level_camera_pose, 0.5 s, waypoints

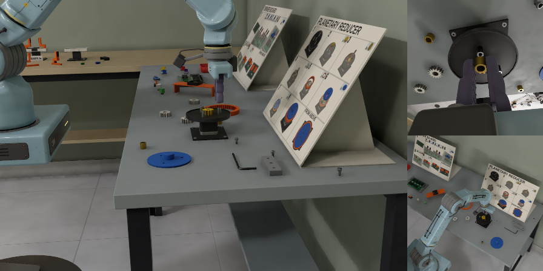R 31 256 1161, 0 100 0, 11 0 -99, 13. Camera 349, -1 29 96, 100 2 0
R508564540500600500511500401013

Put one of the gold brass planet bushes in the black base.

R508565540501600500511500401000
